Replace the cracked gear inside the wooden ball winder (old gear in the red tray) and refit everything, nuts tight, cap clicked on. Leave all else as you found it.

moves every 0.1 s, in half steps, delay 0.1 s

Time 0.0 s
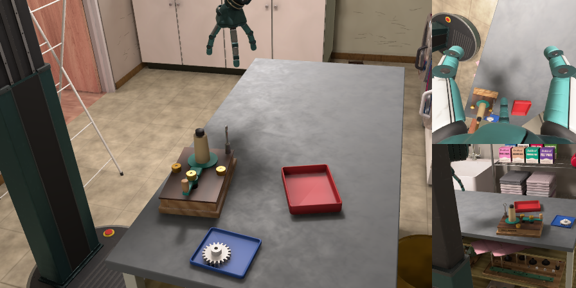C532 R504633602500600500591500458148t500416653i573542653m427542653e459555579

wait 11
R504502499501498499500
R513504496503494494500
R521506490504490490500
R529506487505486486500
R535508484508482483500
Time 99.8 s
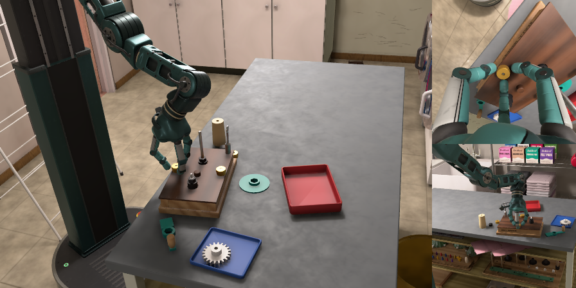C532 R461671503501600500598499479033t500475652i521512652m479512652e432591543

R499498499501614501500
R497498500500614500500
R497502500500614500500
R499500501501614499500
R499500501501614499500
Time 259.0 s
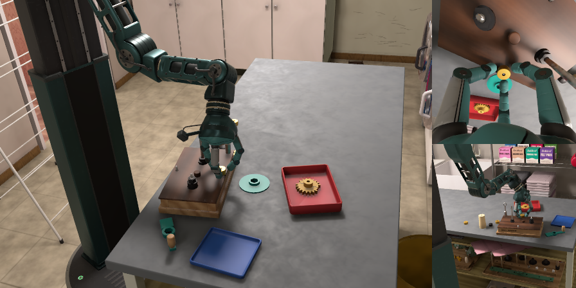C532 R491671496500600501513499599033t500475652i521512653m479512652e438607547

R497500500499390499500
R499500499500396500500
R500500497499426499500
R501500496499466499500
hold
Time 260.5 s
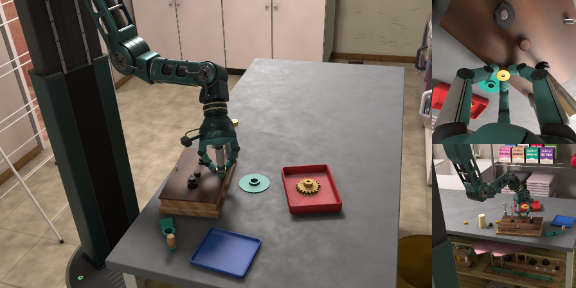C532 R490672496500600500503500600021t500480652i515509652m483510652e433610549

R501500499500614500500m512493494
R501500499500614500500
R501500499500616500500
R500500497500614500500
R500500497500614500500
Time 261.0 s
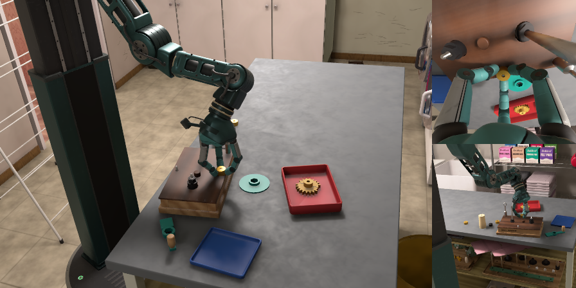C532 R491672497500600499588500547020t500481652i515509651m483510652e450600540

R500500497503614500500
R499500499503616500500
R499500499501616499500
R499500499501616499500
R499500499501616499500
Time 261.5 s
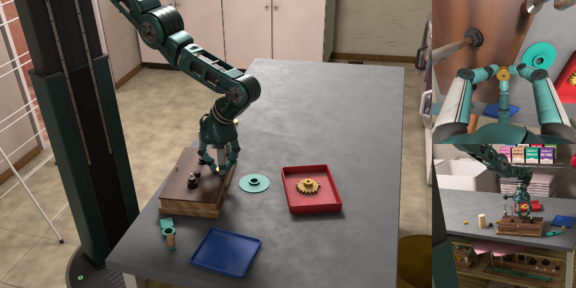C532 R491672496499600499586500448020t500481652i515509651m483510652e460585525

R497500500501616499500
R497500500500616497500
R497500500500614497500
R497500500500616497500
R497500500500616497500
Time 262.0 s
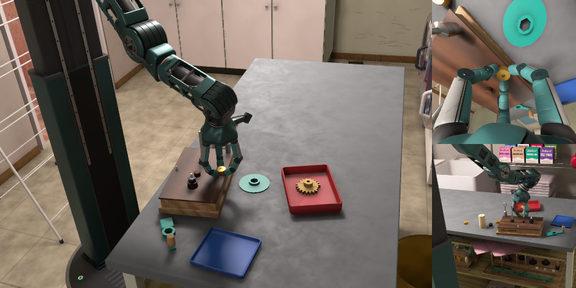C532 R491672496499600499499499400021t500481652i515509651m484509651e449592523

R497500500500616497500
R497500503500616497500
R497500503499616496500
R499500501499616496500
R499500501499616499500
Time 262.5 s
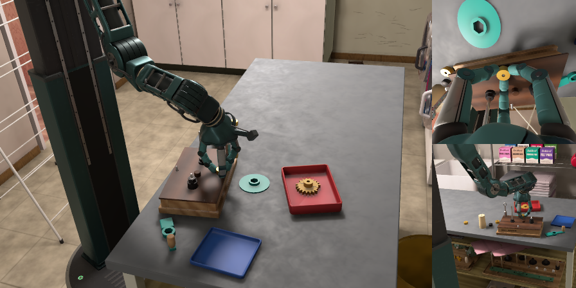C532 R490672496499600500413499450020t500481652i515509651m484509651e434605535

R500500503499616499500
R500500503497610497500
R500498503497604497500
R501498501497576497500
R503498500497536497500t500511495i490493494m510493494
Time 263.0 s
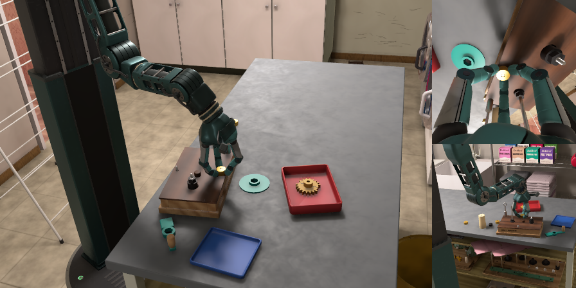C532 R490672496499600501410499544021t500480652i515509651m484509651e426611547

Ri490493494m510493494
R503498500499502499500i490493494m510493494
Ri490493494m511493494
Rt500510496i491493495m510493495
R501498501t500505498i496497498m505496498
R501498501500500500500t500499500i499500500m500500501
R501498501500490500500i501500500m499500500
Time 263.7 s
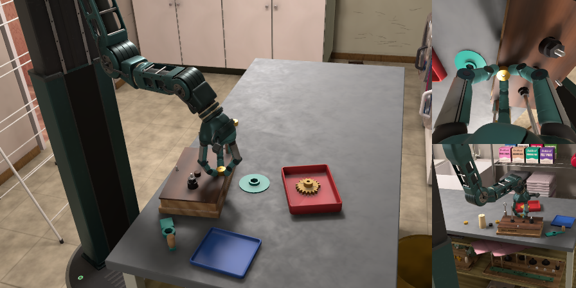C532 R490672496500600500414500551021t500480652i515509651m483510652e426612549

R500496500500476500500t500498500i501500500m499501500
R500496500500448500500t500498500i501501499m498501499
R500498500500416500500t500497499i501501499m498501499
R499500499500396500500t500498500
R500498497500390500500t500499500
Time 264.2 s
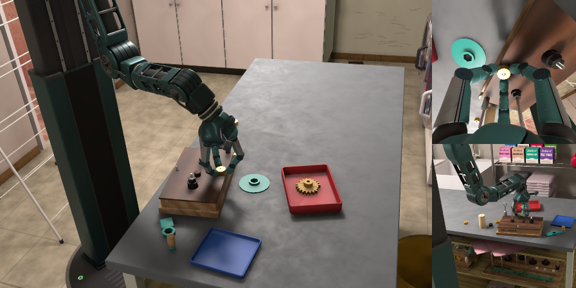C532 R490671497500600500401500516027t500477652i518511652m481511651e427611546

R501498499500386500500
R501500499500386500500i502501500m499500500
R501500499500386500500
R501500499501386501500m499500501
R500498500501386501500t500499500i501501501
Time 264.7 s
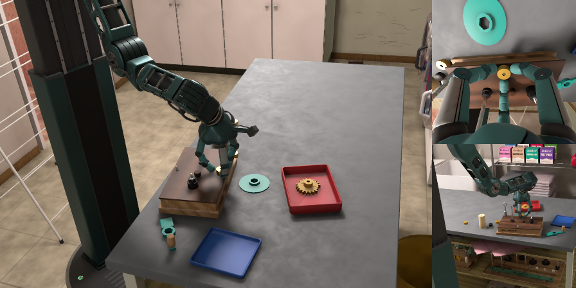C532 R490671496500600499435499424030t500476652i520511651m480512651e436604533

R500498500501386501500m499501501
R501500501501386501500
R501500501500386500500i501500500
R501498501500386500500
R501498501501386501500
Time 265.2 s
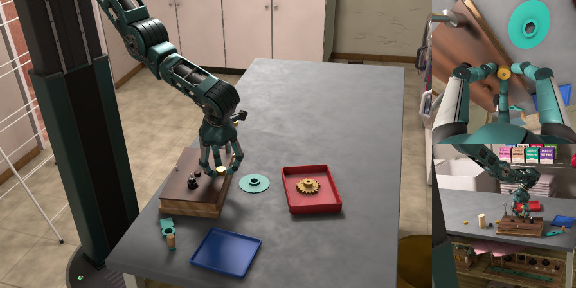C532 R490671496500600499533499406032t500475652i521512652m479512652e452590523

R501498501501386501500
R500500500500386500500
R499502501500388500500
R499500501500388500500
R499500501499386501500
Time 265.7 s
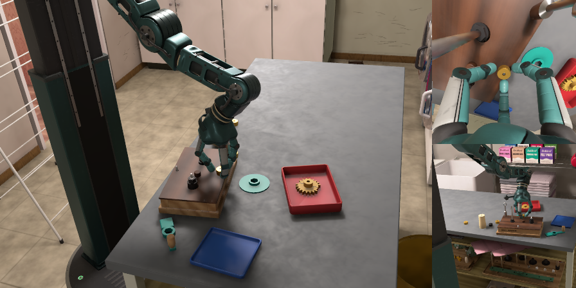C532 R491671496501600500598500480033t500475652i522512652m479512652e458588528

R499500501499386501500
R499500501500386500500
R499500501500386500500
R499500501500386500500
R499500501500386500500
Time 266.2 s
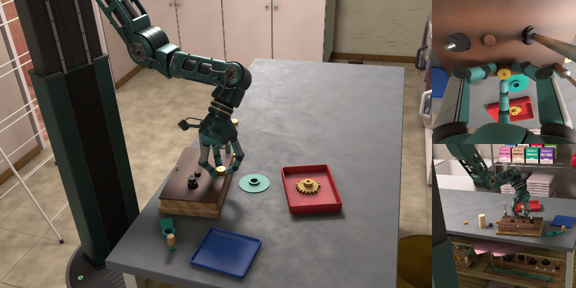C532 R491671496500600501567499575033t500475652i522512652m479512652e446603542

R499502501499386499500
R497502500499386499500
R497500500500390500500
R499500499500394500500
R500500497499412499500
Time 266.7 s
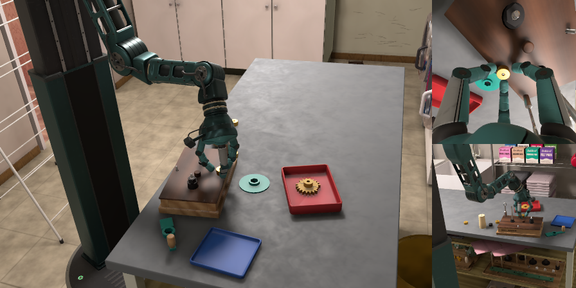C532 R490671497499600501470499595033t500475652i522512652m479512652e431611550

R500500497499450499500
hold
R500500500500498500500
hold
Rt500503500i497498500m503498500
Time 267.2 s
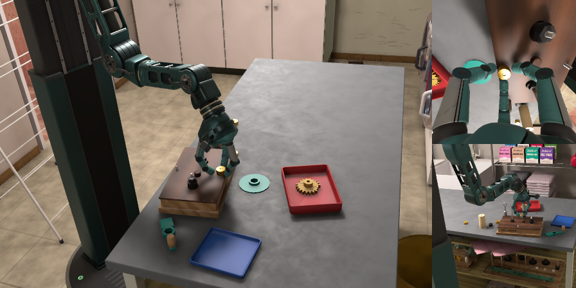C532 R491671496500600500434500575033t500475652i522512652m479512652e427612550

R499502501t500504500m504498500
R499502501500508500500i496498500
R499500501500520500500t500504500i496498500m504498500
R500500500500542500500t500504500i496498500m503498500
R500502500501572501500t500502499i497499499m503498499
R500504500501594501500t500505497i494496496m508496496
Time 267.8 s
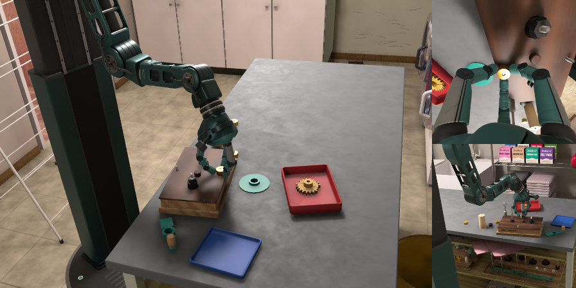C532 R490671496500600500447500585024t500479653i517510652m483510653e428611550

R500502500500608500500t500509495i490494494m512493493
R501500499497602500500t500510496m513493493
R501498499497564500500t500510496
hold
R500498497500504500500
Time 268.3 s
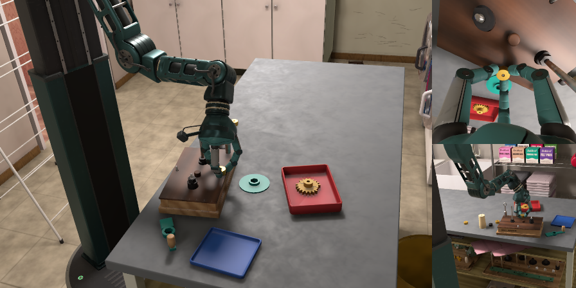C532 R490672497500600500524500597021t500480652i515509651m484509652e438608547

hold
Rt500507497i494497497m509495495
Rt500502499i498499499m503498499
R500498497501496499500t500499500i501500500m499500500
R500496497501482499500t500498500i501501500
R501496499500464500500t500498500i502501500m499501500
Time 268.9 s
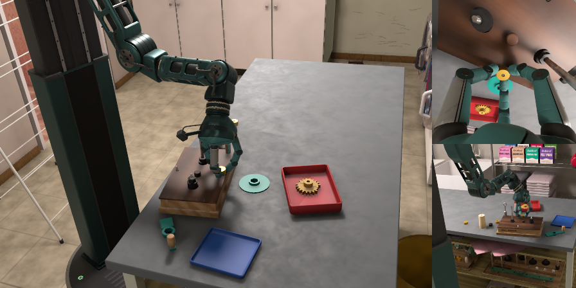C532 R490672496500600500525500597023t500479652i516509651m482510652e438607547

R500498500500442500500t500498500m499501500
R500500500500424500500m499501499
R499500501500416500500
R500500500499424499500
R501500499499454499500i501501500m498501500
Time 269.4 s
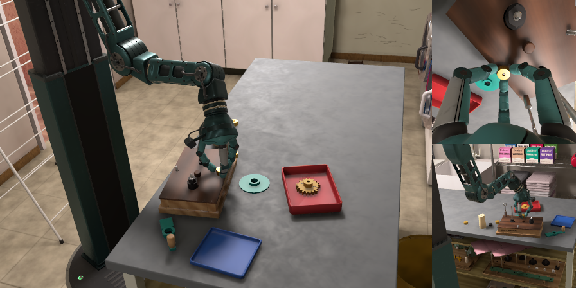C532 R490671496499600500471500596027t500477652i518510651m481511652e431611550

Rt500499501i502501501m498501501
R500500500i503502501
R500500500501500499500t500499500
Rt500499500i502501501
R497500500500500500500
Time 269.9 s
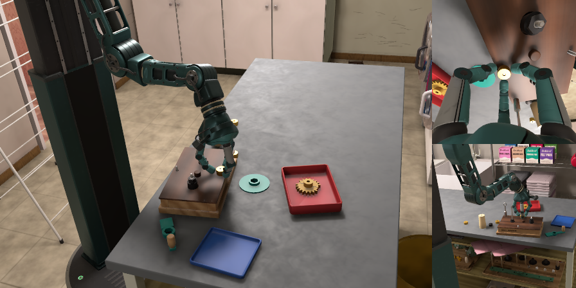C532 R491671496500600500452500588031t500476653i520512652m479512652e428611550

Rt500503500i498499500m503498500
R500500500t500505500i496498500m504498500
R501500501500506500500t500505500i496498500m504498500
R501500501500518500500t500505500i496498500m504497500
R500500500500536500500t500501500i498499500m502499500
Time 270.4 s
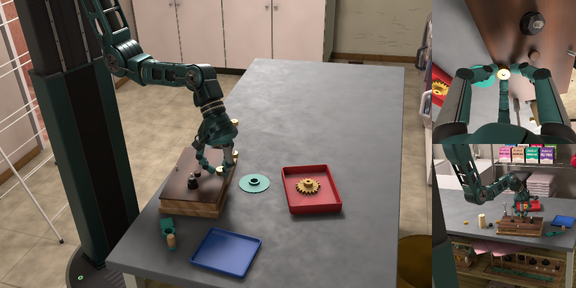C532 R491671496500600500453500588025t500479653i518511652m482510652e428611550

R500502500501564501500t500509496i490494495m510494495
R500504500501590501500t500516491i481489488m520488487
R500504500500604500500t500522488i475485483m526485482
R500504500499606501500m524486484
R499502501500606500500t500520489m522487485
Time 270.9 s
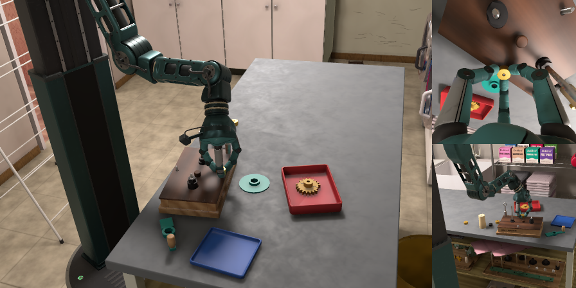C532 R491672496500600500514500599020t500481652i516509651m485509651e436608548

R497502500500606500500m522487486
R500502497500608500500i478487485m523486485
R501502499501598501500
R500500500501560501500
hold
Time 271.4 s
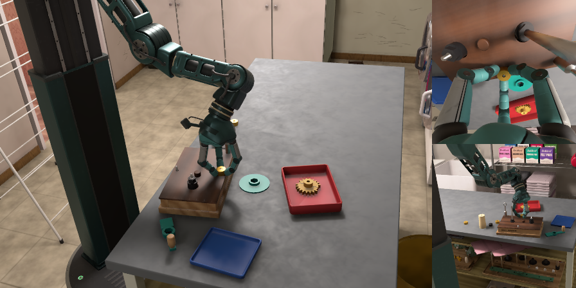C532 R490672497500600500588500548019t500482651i514508651m483510651e451598538

hold
R500500497501502499500t500519491i480488488m524486485
Rt500509496i490494495m512493494
Rt500500499i500500501m501500500
Rt500499500i501500500m499500500
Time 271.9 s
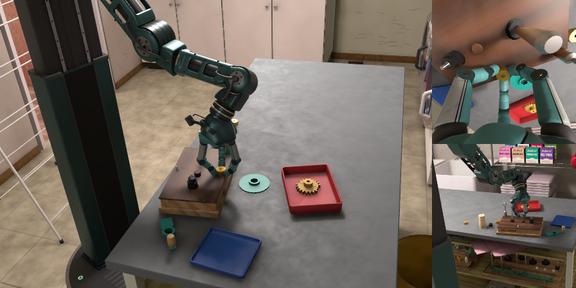C532 R491672497500600500592500539020t500481652i514508651m483510652e453597537

Rt500499500i501501500m499501500
Rt500498500i501501499m499501500
Rt500497500i502501499m498501500
R500500500t500496500i503502499m497502500
hold
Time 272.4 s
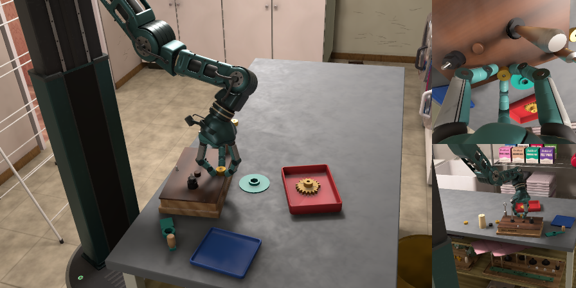C532 R490672496500600500592500539026t500478652i517510651m481511652e453597537

Ri502501500
Rt500499500i502501501
Rt500499500i502501501
R500498500i503501501m499501500
Rt500499501i502501501
Rt500499501i502501501
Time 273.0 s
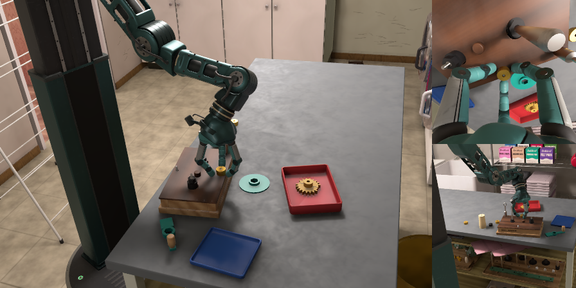C532 R491672496500600500592500539034t500475652i521512652m478513652e453597537

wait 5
R501498499
hold
hold
R500498500t500501500
R500482500i499500500m501499500
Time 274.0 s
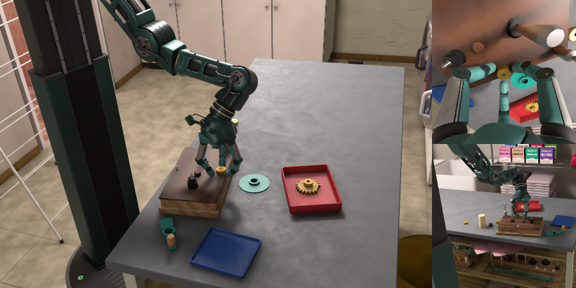C532 R491672496500600500592500539036t500474653i523513652m477513652e453597537

R506464503500498500500
R536462509500486500500
R568468521500472500500
R576480551500464500500
R562492579500460500500
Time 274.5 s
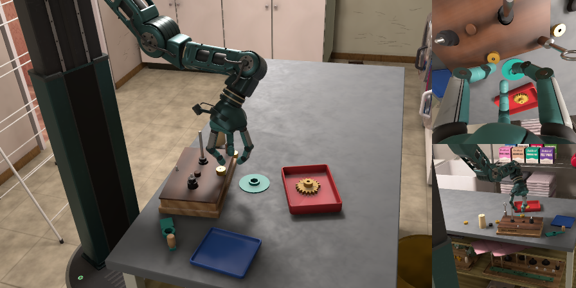C532 R500664499500600500586500551034t500475653i522513652m478513652e457595538

R539504598500460500500
R523508606499460499500
R515512609500462500500
R513514607500462500500
R515514606501462499500
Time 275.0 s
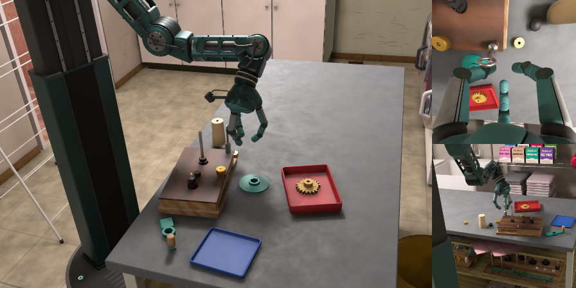C532 R508665526500600499562501578034t500475653i522513652m478513652e456599553

R515514606501460499500
R516514607501460501500
R513514607501462501500
R513514607501462499500
R511514607501460499500
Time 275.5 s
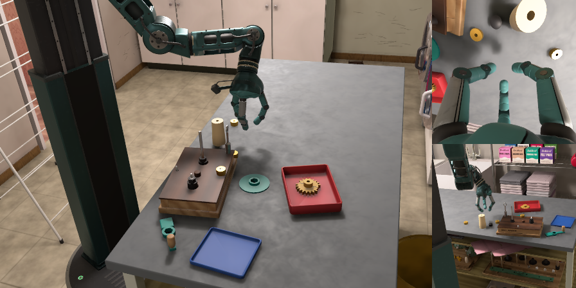C532 R512669555500600500531501595034t500475653i522513652m478513652e453602566

R501516603500462500500
R488518599500462500500
R469522581503466500500
R455522559503470500500
R454516533501478499500
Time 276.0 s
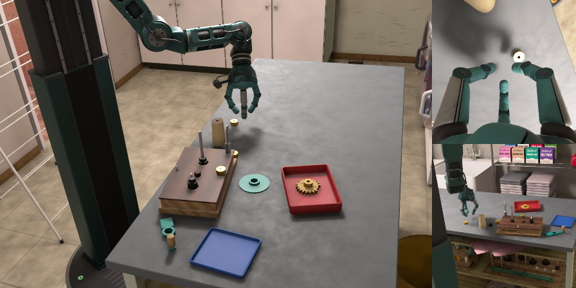C532 R509674579500600500497500600034t500475653i522513652m478513652e448604577

R461512518500484500500
R477506506
hold
R500500500
hold
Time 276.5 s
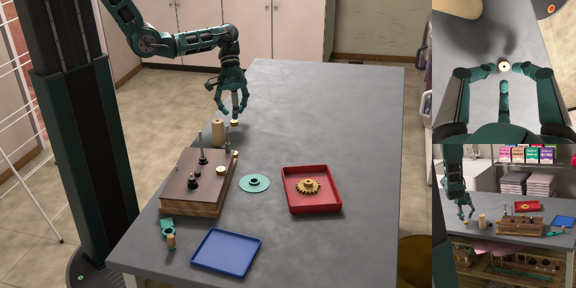C532 R502676583500600500488500599034t500475653i522513652m478513652e439608577

R500500500
R501500499
R506500494501498499500 B497500500
R508500491 B495500500
R510500490500500500500 B493500500
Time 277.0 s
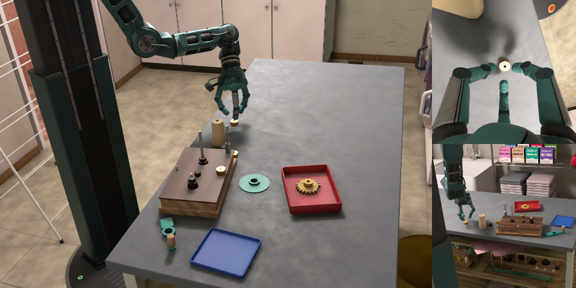C532 R502676583500600500487500599034t500475653i522513652m478513652e439608577

R513500490 B491500500
R515500484 B489500500
R517500483 B487500500
R519498483 B486500500
R522498480 B485500500
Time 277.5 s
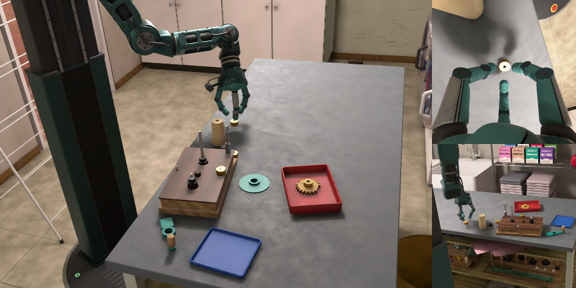C532 R502676583500600500487500599034t500475653i522513652m478513652e438607580

R521500478 B485500500
R522500477 B484500500
R524500478 B484500500
R524500478 B484500499
R524500478 B484500499
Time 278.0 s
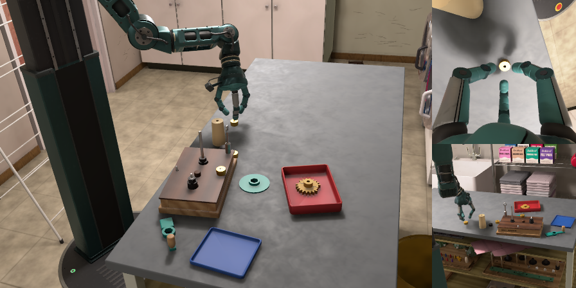C532 R502676583500600500487500599034t500475653i522513652m478513652e437605584

R522500477 B484500500
R521498478 B485500500
R519498483 B487500500
R517500483 B488500500
R515500484 B490500500
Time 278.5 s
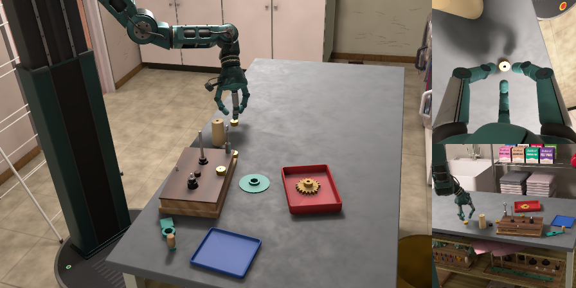C532 R502676583500600500487500599034t500475653i522513652m478513652e437602588

R512500487 B491500500
R511500491 B493500500
R507500493 B495500500
hold
R501500499
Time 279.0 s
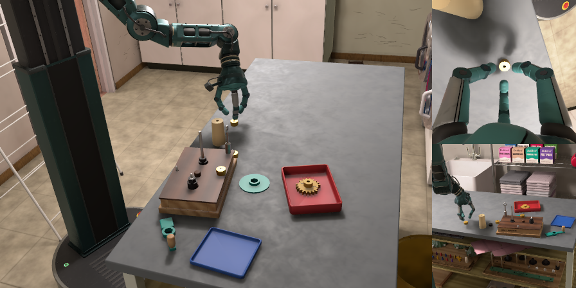C532 R502676583500600500487500599034t500475653i522513652m478513652e437600590

hold
hold
R500500500
hold
hold
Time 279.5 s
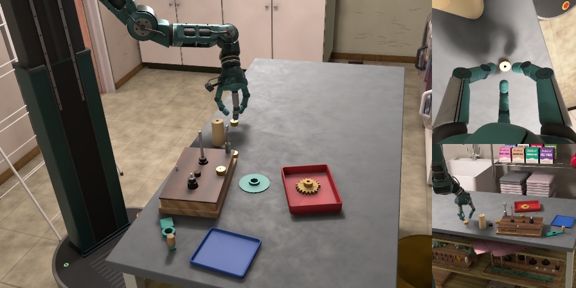C532 R502676583500600500487500599034t500475653i522513652m478513652e437600590

R500512500
R500526500
R500532500
R501528501
R499522501
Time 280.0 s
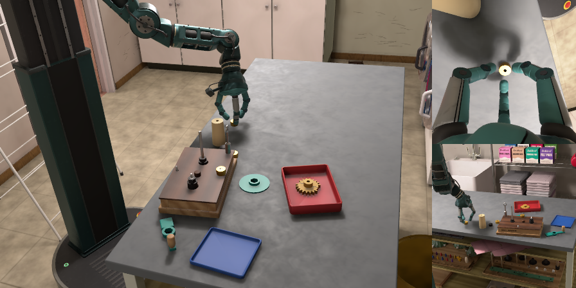C532 R502681583500600500487500599034t500475653i522513652m478513652e439598591

R499514501
hold
R500502500
hold
hold
Rt500503500i498499500m502499500
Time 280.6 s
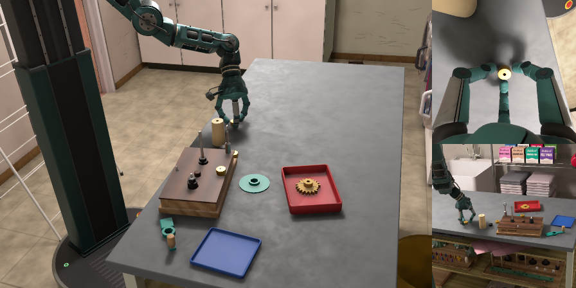C532 R502684583500600500487500599034t500475653i522513652m478513652e442596591

Rt500509500i493496500m507496500
Rt500505500i497498500m503498500
Rt500505498i494497498m506497498
Rt500507496i490494495m510494495
hold
